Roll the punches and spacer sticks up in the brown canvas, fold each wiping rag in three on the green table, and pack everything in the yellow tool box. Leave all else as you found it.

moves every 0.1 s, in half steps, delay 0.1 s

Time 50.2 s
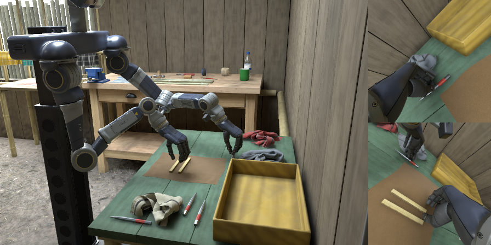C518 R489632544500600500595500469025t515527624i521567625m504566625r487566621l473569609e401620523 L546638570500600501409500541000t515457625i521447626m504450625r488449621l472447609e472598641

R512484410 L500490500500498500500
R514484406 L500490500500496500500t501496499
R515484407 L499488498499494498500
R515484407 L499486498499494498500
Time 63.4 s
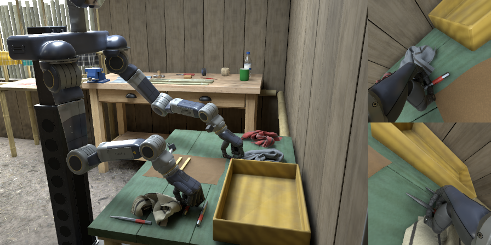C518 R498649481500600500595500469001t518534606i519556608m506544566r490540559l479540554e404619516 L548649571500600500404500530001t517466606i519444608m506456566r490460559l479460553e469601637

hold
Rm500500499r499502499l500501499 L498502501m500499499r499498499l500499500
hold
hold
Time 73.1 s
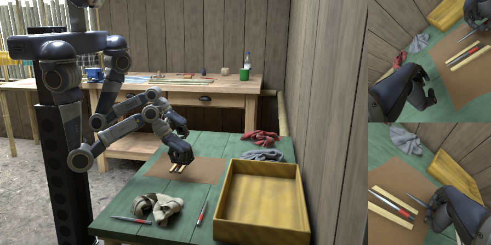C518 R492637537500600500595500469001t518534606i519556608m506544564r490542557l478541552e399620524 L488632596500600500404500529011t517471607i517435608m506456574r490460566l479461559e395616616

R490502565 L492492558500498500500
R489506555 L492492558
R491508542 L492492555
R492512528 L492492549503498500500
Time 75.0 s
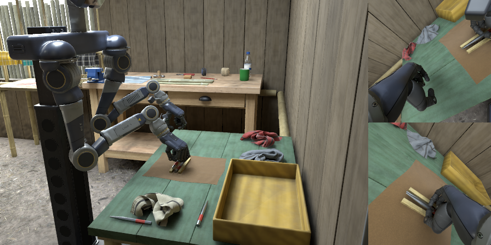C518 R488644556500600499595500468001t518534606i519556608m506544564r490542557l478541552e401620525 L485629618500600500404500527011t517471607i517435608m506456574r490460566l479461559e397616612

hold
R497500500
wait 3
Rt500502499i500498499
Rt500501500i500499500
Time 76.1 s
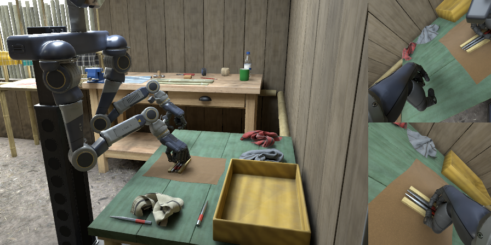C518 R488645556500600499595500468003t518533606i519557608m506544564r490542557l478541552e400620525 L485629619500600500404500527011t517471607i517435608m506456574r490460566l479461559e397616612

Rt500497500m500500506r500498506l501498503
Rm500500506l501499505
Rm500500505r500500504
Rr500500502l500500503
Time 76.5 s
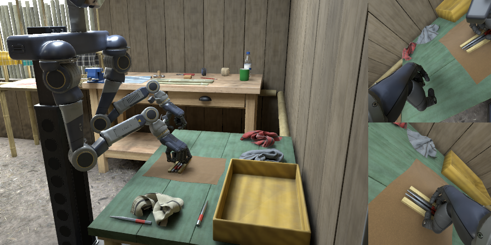C518 R488645556500600499595500468012t518528607i518566608m506544571r490540562l479539556e400620525 L485629618500600500404500527011t517471607i517435608m506456574r490460566l479461559e397616612

Ri500500499r500500502l500500502
Rm500500501
Rr500500502
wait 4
R500494500
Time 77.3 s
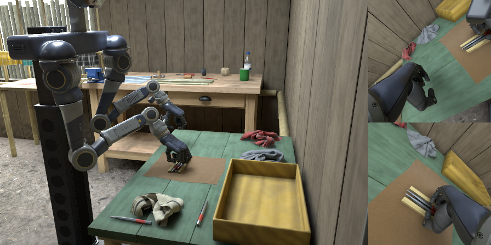C518 R488645556500600499595500468012t518528606i518566607m506543574r490540566l478539559e400620525 L485629619500600500404500527011t517471607i517435608m506456574r490460566l479461559e397616612

R500482500
R499470498
R499464493
R501464480
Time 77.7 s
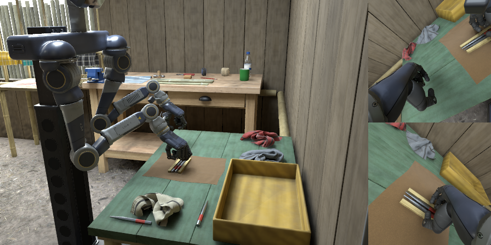C518 R489641555500600499595500468012t518528606i518566607m506543574r490540566l478539559e402620525 L485629619500600500404500527011t517471607i517435608m506456574r490460566l479461559e397616612

R509474455
R515484432502500499500
R517490416500500497500
R517494410500498497500
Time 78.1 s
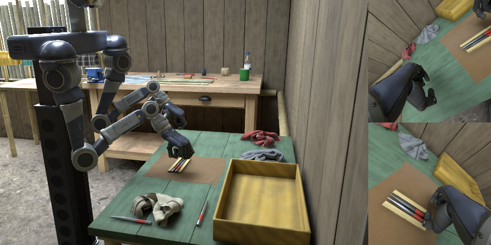C518 R491636544501600500595499468012t518528606i518566607m506543574r490540566l478539559e402620524 L485629619500600500404500527011t517471607i517435608m506456574r490460566l479461559e397616612

R517494410
R519494409497500497500
R519494409497500497500
R519494409500498497500
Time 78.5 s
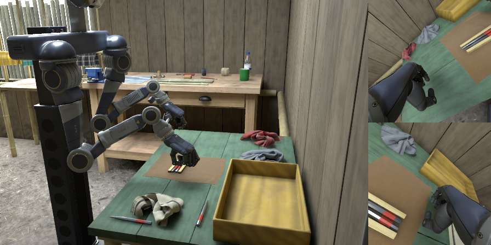C518 R496635522502600499595497469012t518528606i518566607m506543574r490540566l478539559e401620523 L485629618500600500404500527011t517471607i517435608m506456574r490460566l479461559e397616612

R519494409500498497500
R519494409
R519494409499500496500
R517494410
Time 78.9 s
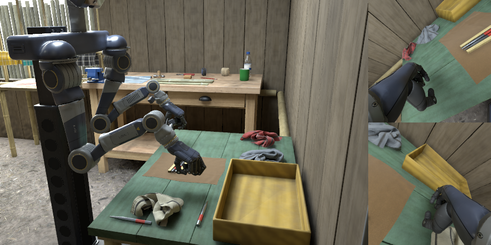C518 R500634504504600499595496470012t518528606i518566607m506543574r490540566l478539559e404619520 L485629618500600500404500527011t517471607i517435608m506456574r490460566l479461559e397616612

R517494410
R517494410497498497500e527488464
R516496417
R512500426
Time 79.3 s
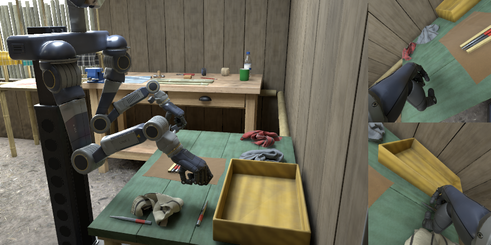C518 R504633485506600498596494471012t518528606i518566607m506543574r490540566l478539559e409617514 L485629618500600500404500527011t517471607i517435608m506456574r490460566l479461559e397616612

R507506438500500497500
R503510449
R500512460
R498508470
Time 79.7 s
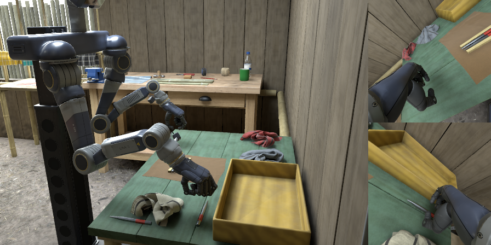C518 R506635471507600499596493471012t518528606i518566607m506543574r490540566l478539559e413615508 L485629618500600501404500527011t517471607i517435608m506456574r490460566l479461559e397616612

R498506483
R499502493
hold
hold
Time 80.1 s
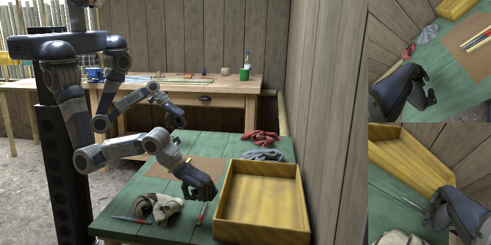C518 R506636468507600499596493471012t518528606i518566607m506543574r490540566l478539559e413615507 L485629618500600501404500527011t517471607i517435608m506456574r490460566l479461559e397616612

hold
hold
hold
hold
R498498504
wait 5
R500502500
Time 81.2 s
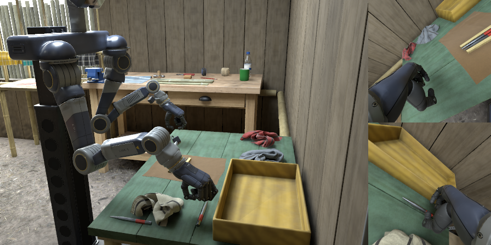C518 R506636468507600499596493471012t518528606i518566607m506543574r490540566l478539559e413615508 L485629618500600501404500527011t517471607i517435608m506456574r490460566l479461559e397616612

R498508501
R498510501
R498510501
R498510501
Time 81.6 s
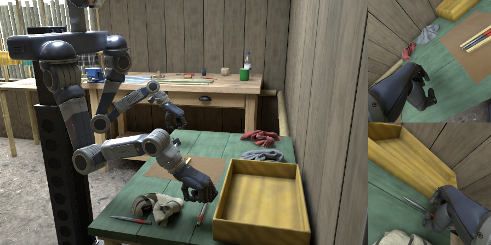C518 R506638468507600499596493471012t518528606i518566607m506543574r490540566l478539559e412615508 L485629618500600501404500527011t517471607i517435608m506456574r490460566l479461559e397616612

R498510501
R498510501
R498510501
R498510501
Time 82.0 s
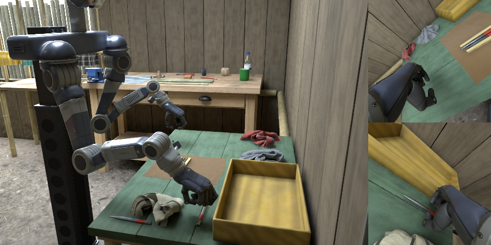C518 R506641468507600499596493471012t518528606i518566607m506543574r490540566l478539559e412615508 L485629618500600501404500527011t517471607i517435608m506456574r490460566l479461559e397616612

R498510501
R498510501
R498510501
R498510501
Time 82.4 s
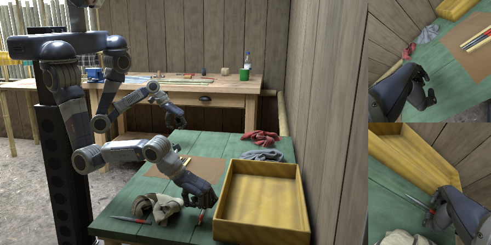C518 R506643468507600499596493471012t518528606i518566607m506543574r490540566l478539559e411616509 L485629618500600501404500527011t517471607i517435608m506456574r490460566l479461559e397616612

R498510501
R498510501
R498510501
R498510501
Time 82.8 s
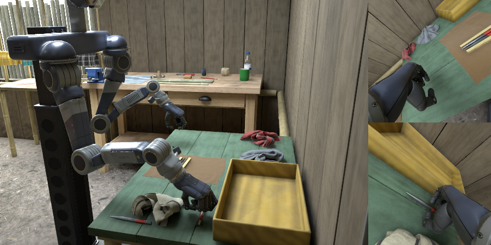C518 R506646468507600499596493471012t518528606i518566607m506543574r490540566l478539559e411616509 L485629618500600501404500527011t517471607i517435608m506456574r490460566l479461559e397616612

R498510501
R498510501
R498506501
hold
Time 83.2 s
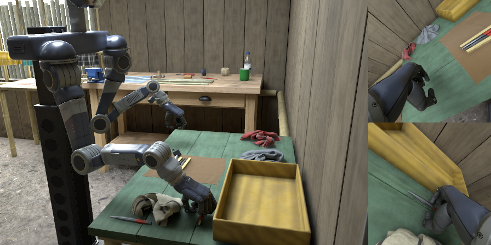C518 R506648468507600499596493471012t518528606i518566607m506543574r490540566l478539559e410616510 L485629618500600501404500527011t517471607i517435608m506456574r490460566l479461559e397616612

R499500498
hold
hold
R498498501
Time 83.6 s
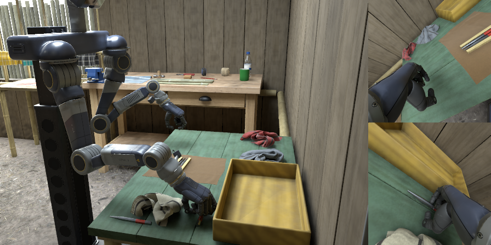C518 R506649468507600499596493471012t518528606i518566607m506543574r490540566l478539559e410616510 L485629618500600501404500527011t517471607i517435608m506456574r490460566l479461559e397616612

hold
hold
R497502503500500503500
hold
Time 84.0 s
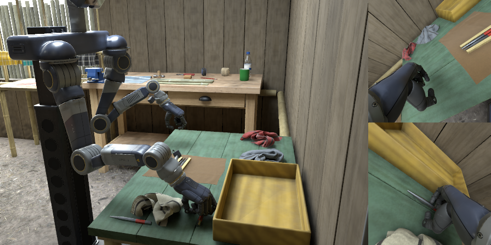C518 R506649468506600498596494471012t518528606i518567607m506543574r490540566l478539559e410616510 L485629618500600501404500527011t517471607i517435608m506456574r490460566l479461559e397616612

R497500503500500503500
hold
R498500501
hold
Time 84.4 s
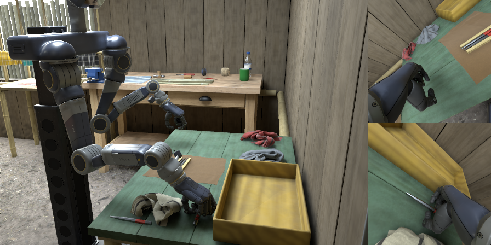C518 R506649468505600498596495471012t518528606i518566607m506543574r490540566l478539559e411616510 L485629618500600501404500527011t517471607i517435608m506456574r490460566l479461559e397616612

hold
hold
R498500501t500503500i500497500
Rt500505500i500495500
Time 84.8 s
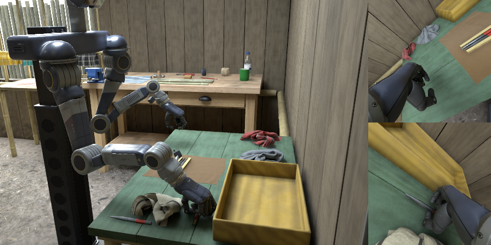C518 R506649468505600498596495471012t518528606i518566607m506543574r490540566l478539559e411616510 L485629618500600501404500527011t517471607i517435608m506456574r490460566l479461559e397616612

R498500501500498503500
R496500501501498504500i500495500
R496500501501500504500i501495500
R498498501t500501500i501495500
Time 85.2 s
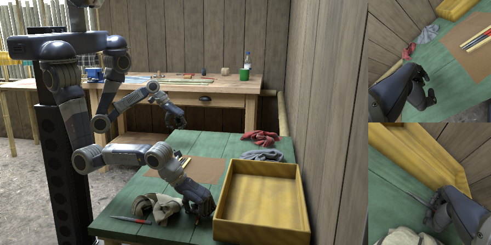C518 R505649468503600499596497472004t518533606i518561608m506543574r490540566l478539559e411616509 L485629618500600501404500527011t517471607i517435608m506456574r490460566l479461559e397616612

R498498501501500502500t500502500i501495500
R498500501t500501500i499500500
Rt500501499i500499499m500500499r500500499
R498502501t500502498i500497498m500500497r500500497l501500497
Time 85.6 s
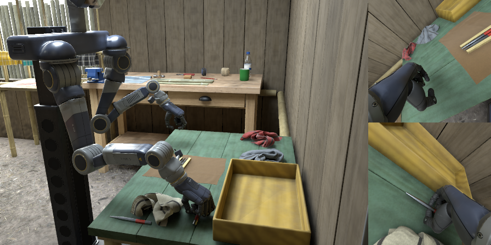C518 R505649469501600500596499472002t518534606i518558608m506543574r490540566l478539559e412615509 L485629618500600501404500527011t517471607i517435608m506456574r490460566l479461559e397616612

hold
Rt500503499m500500497r500500497
Ri500496499m500500497r500500497l501500498
Rm500500497l500500498
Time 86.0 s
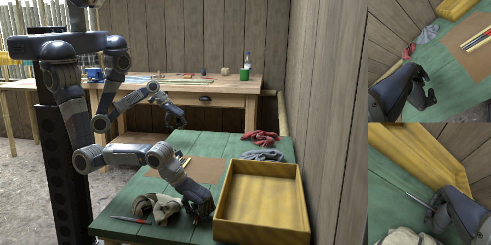C518 R505649469502600500596498472001t518534606i519557607m506544571r490540563l479539556e412615509 L485629618500600501404500527011t517471607i517435608m506456574r490460566l479461559e397616612

Rm500500497r500500497l500500498
Rm500500497l500501498
hold
R498500501m500500497r500501498l500501499
R498494501
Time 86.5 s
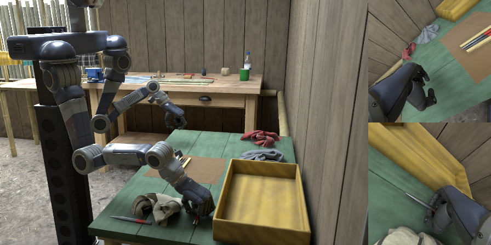C518 R505649469502600500596498472001t518534606i519557607m506544566r490540559l479540553e412615509 L485629618500600501404500527011t517471607i517435608m506456574r490460566l479461559e397616612

R497490500
R497482500m500501500r500501499l500501499
R497478500
R497478503498500501500t501504498i501496498m500501500
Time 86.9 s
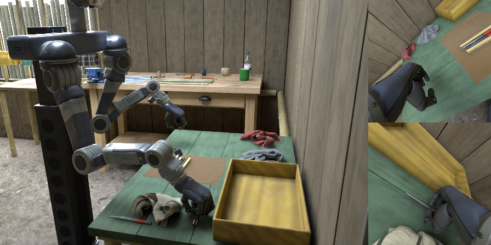C518 R505648469501600500596499472001t518534606i518557608m506544564r490541558l478541553e412615509 L485629618500600501404500527011t517471607i517435608m506456574r490460566l479461559e397616612

R497478503
R498478501501500502500
R498480501
R497480505
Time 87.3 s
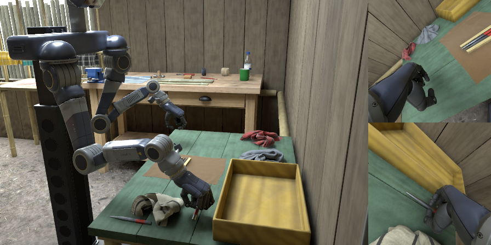C518 R505643469500600500596500472001t518534606i519557608m506545564r490542558l478541552e413615508 L485629618500600501404500527011t517471607i517435608m506456574r490460566l479461559e397616612

R496480511
R497482527498500501500
R498484544
R499486559
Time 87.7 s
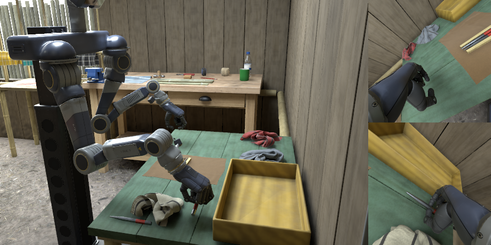C518 R504639472500600500596500472001t518534606i519557608m506545564r490542558l478541552e413615509 L485629618500600501404500527011t517471607i517435608m506456574r490460566l479461559e397616612

R497488566
R498488571
R498490571
R494494569
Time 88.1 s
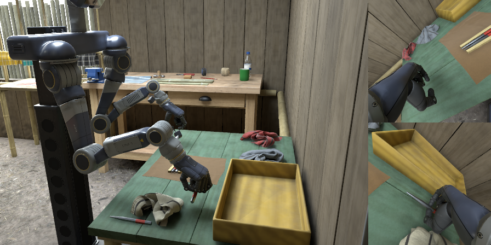C518 R504637485500600499596500472001t518534606i519557608m506545564r490542558l478541552e411617513 L485629618500600501404500527011t517471607i517435608m506456574r490460566l479461559e397616612

R488496569500502500500
R487498570
R484500570501502502500
R484502570501502502500
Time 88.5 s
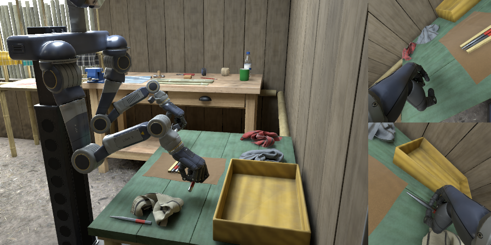C518 R502637500500600499596500471001t518534606i519557608m506545564r490542558l478541552e408618517 L485629618500600501404500527011t517471607i517435608m506456574r490460566l479461559e397616612

R484502570500502500500
R483502568500502500500
R484500567502502499500
R484500567502502499500
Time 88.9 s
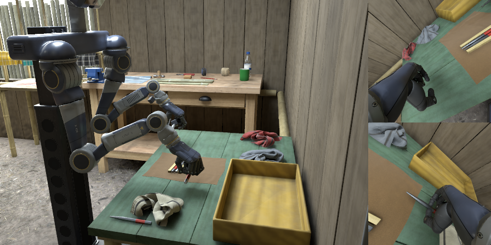C518 R499637515499600500595500469001t518534606i519557608m506545564r490542558l478541552e404620521 L485629618500600501404500527011t517471607i517435608m506456574r490460566l479461559e397616612

R484502570500502500500
R484502570
R484500570500502500500
R483500568500504500500
